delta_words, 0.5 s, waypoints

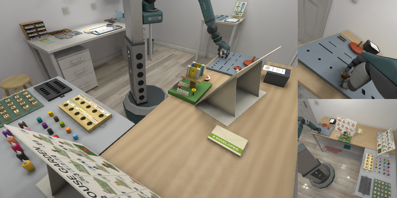R 585 526 1212, 10 99 11, 77 0 -63, 19, tips 15 23 124, 16 71 126, 6 44 74. Base. Camera 1357, -1 62 79, 100 2 0

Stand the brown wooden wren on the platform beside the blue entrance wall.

R right 0 tipaway 0 close 16t500509500i501487500m500500500 B500500500
